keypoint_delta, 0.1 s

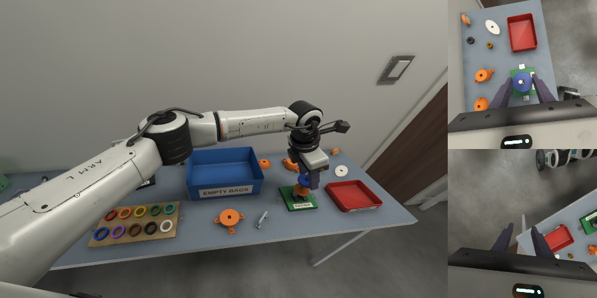R 586 346 138, 0 100 0, -82 0 58, 49. L 286 402 323, 40 92 4, 11 -1 -99, 55. Base. Head 13 40. Camera 524, 0 64 77, 100 0 0

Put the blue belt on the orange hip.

R500500500 L500529500499500510501500490 B500500500
